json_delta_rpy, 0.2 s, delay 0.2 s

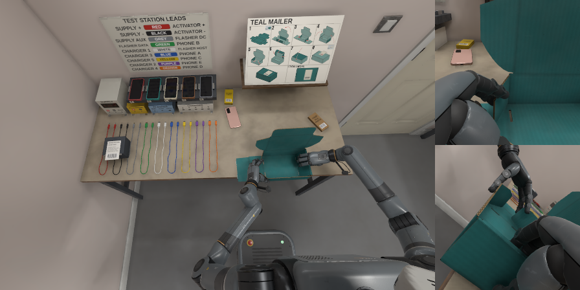R 543 -148 854, 9 30 -95, 0 95 30, 32, tips 17 27 123, 26 75 124, 6 76 124, -15 75 121. L 503 83 873, 23 -63 -74, -97 -24 -10, 96, tips 19 7 124, 29 -107 123, 6 -112 124, -18 -103 121. Base. Camera 191 300 1940, 41 2 -91, -2 -100 -3

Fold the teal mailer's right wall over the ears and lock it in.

{"right": {"grip": 0.11, "thumb": {"thumb_x": 0.2, "thumb_y": 2.2, "thumb_z": -0.6}, "index": {"index_x": -0.2, "index_y": -2.7, "index_z": -0.5}, "middle": {"middle_x": 0.0, "middle_y": -1.3, "middle_z": 0.3}, "ring": {"ring_x": 0.0, "ring_y": -0.9, "ring_z": 0.0}}}
